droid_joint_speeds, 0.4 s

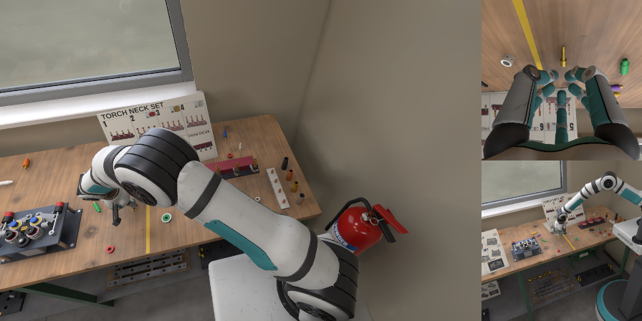R joints -53 53 83 -31 35 42, 521 498 918, 37 0 -93, 75 59 30, 26, tips 0 -22 146, 20 -7 145, 12 16 145, -12 17 145, -20 -6 145. Torso joints 764. Base. Camera 14 173 1702, 59 -14 -80, -23 -97 0

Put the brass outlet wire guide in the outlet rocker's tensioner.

[0.21, 0.25, -0.55, 1.01, 0.56, -1.01, 0.80, 0.000, 0.000, 0.000, 0.000, 0.000, 0.000, 0.000, 0.000, 0.000, 0.000, 0.000, 0.000, 0.000, 0.000, 0.000, 0.000, 0.000, 0.000, 0.000]
